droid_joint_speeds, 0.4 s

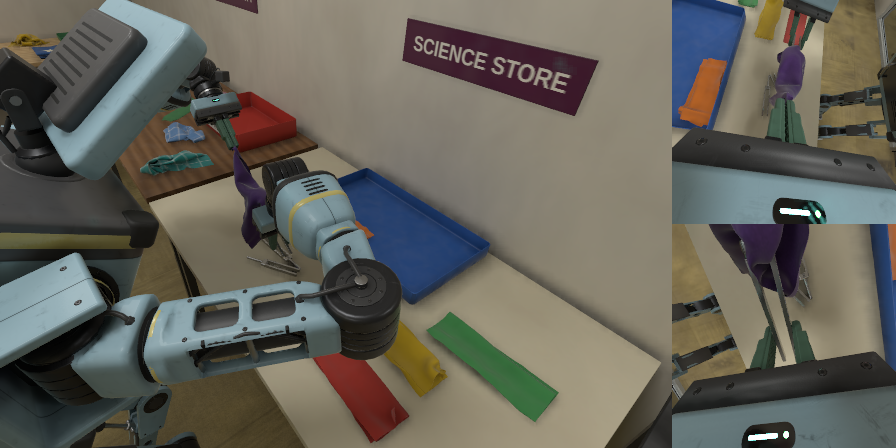R joints 125 39 -89 116 96 -74 -4, 457 -79 159, 6 31 -95, 99 -15 2, 22. L joints 110 52 -57 100 122 -82 -43, 497 168 291, -6 -73 -68, -100 8 -1, 2. Torso joints 368. Base. Camera 119 -638 714, 53 58 -62, 75 -66 2

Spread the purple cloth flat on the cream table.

[0.15, -0.23, -0.06, -0.14, 0.12, -0.39, -0.07, 0.88, -0.25, 0.27, 0.02, 0.30, -0.06, 0.18, -0.03, 1.00, 0.000, 0.000, 0.000, 0.000]
